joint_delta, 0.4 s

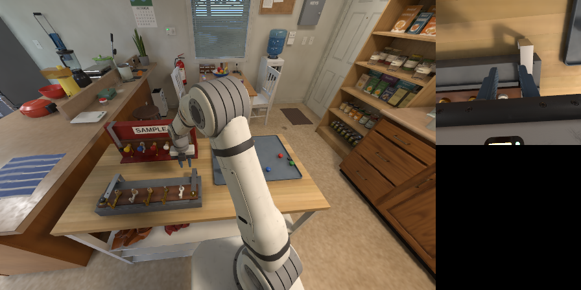R joints -29 29 106 1 46 30, 511 250 138, -1 0 -100, -2 -100 0, 32. Torso joints 554. Base. Camera 6 140 731, 73 -9 -68, -12 -99 0

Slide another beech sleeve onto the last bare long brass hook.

R644522461493517361500 B500500500
